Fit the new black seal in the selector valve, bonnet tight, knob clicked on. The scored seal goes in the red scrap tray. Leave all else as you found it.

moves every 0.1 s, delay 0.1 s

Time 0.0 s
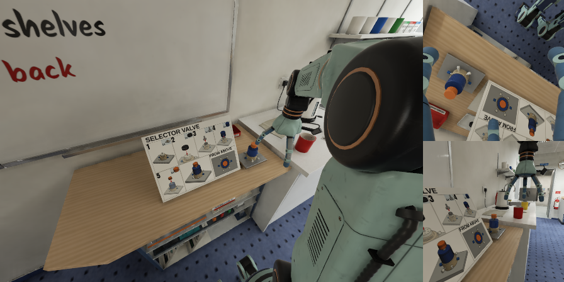C539 R567595353501600501413501450142t500418647i571541647m429541647e540514272

hold
B503498500
B512491500
B523483500
B533476500
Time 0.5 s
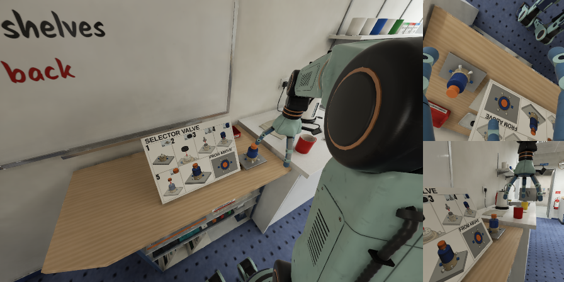C539 R567595353501600501413501450142t500418647i571541647m429541647e540514272

B539472501
B540471501
B536473500
B530477500
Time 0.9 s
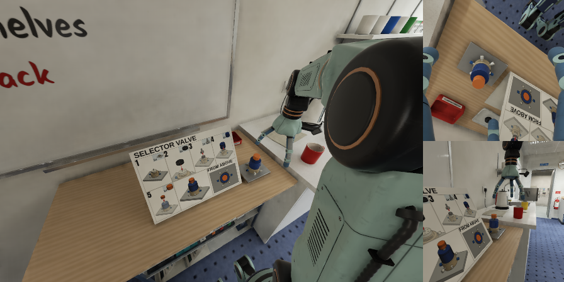C540 R567596353501600501413501450142t500418647i571541647m429541647e540514269

B521484500
B509494500
hold
hold
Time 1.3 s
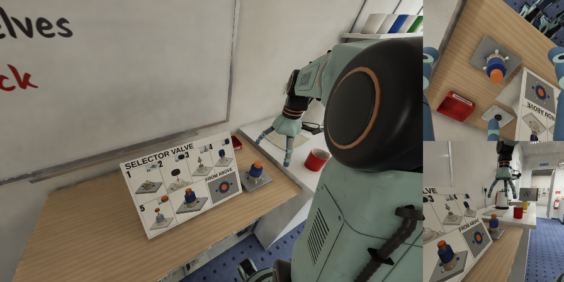C540 R567596353500600500413501450142t500418647i571541647m429541647e540514271

hold
hold
hold
hold
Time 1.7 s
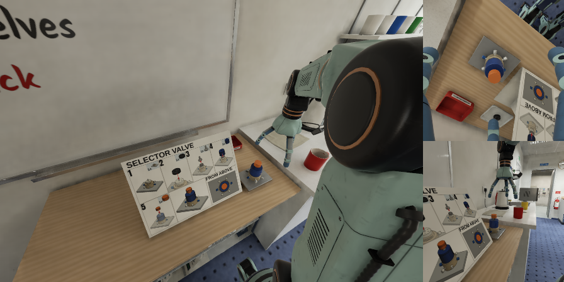C540 R567595353500600501413501450142t500418647i571541647m429541647e540514272

R499501500500505500500t500503500i497498500m503498500
R499502501500511500500t500512500i490494500m510494500
R498504502500517500500i490494500m510494500
R496505502500522500500t500510499i491495499m509495499
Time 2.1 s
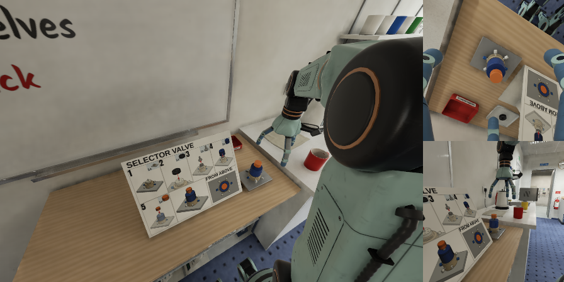C539 R567596353501600501408501461132t500426647i564537647m436537647e540514272

R495507502500524500500t500507499i491495499m509495499
R494508503500524500500t500506500i490495500m510495500
R493510504500524500500t500505500i489494500m511494500
R492512505500524500500t500506500i489494500m511494500
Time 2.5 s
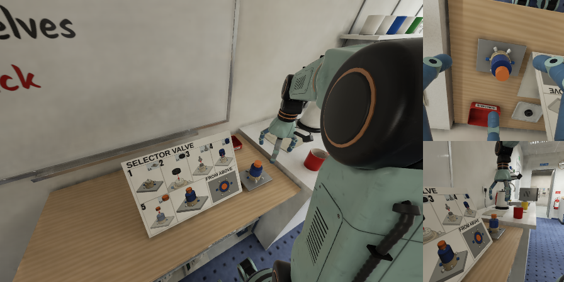C539 R564599355501600501400501497109t500435646i553531647m447531647e540514273

R491514505500523500500t500507500i490494500m510494500
R490515505500524500500t500508500i490494500m510494500
R489516505500524501500t500509500i490494500m510494500
R489516506500524501500t500509500i490494500m510494500
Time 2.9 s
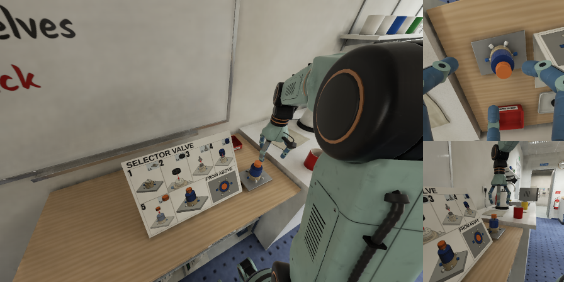C539 R560606357501600500406501533084t500444646i541524647m459524647e540515276

R491515505500524500500t500509500i496497500m504497500
R492513505500524500500t500511500i496498500m504498500
R493511503500524500500t500512500
R495510503500524500500t500506500i489494498m511494498
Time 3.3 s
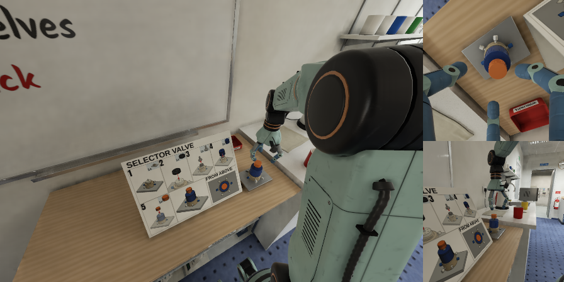C539 R556612359500600500424500565066t500456646i534520647m466520647e541516280

R496508502500524500500t500503500i499499500m501499500
R496506502500524500500t500508499i491495498m509495498
R498504501500519500500t500502500i504502501m496502501
R499503501500513500500
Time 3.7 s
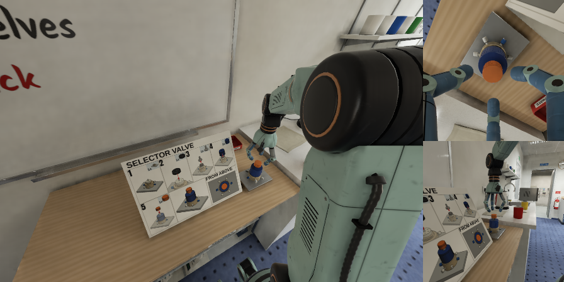C539 R555615360500600500451500587050t500464646i527516646m473516646e540517282

R500502500500507500500
R500500500
hold
hold
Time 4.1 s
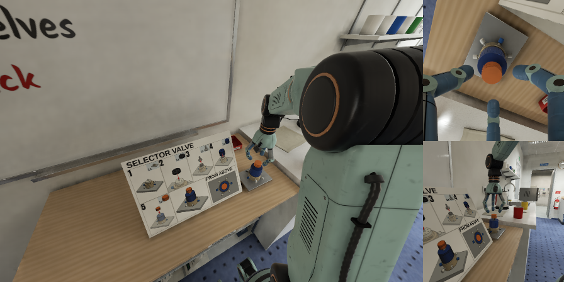C539 R554616360500600500460500591058t500463646i532518647m468518647e540517282

R501506500
R501512500t500505500i495497500m505497500
R501514499
R500513499
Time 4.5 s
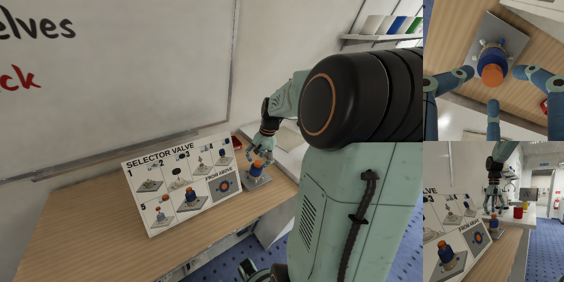C539 R555619360500600500459500591053t500465646i530517647m470517647e541518284

R500510500t500505500i495497500m505497500
R500506500i495497500m505497500
R500504500t500505500
R500502500t500505500i495497500m505497500
